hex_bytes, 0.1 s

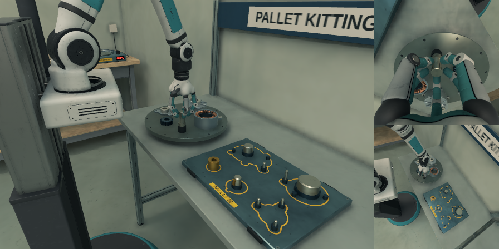R -20 410 937, 0 100 0, -35 0 94, 31, tips 0 -23 147, 24 -8 146, 14 19 147, -14 19 147, -24 -8 146. Base. Camera 497, 0 44 90, 100 0 0

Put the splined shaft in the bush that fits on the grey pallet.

800800800800800800DDC8008168007F08048017F57F080180B7E3801810804801800800800
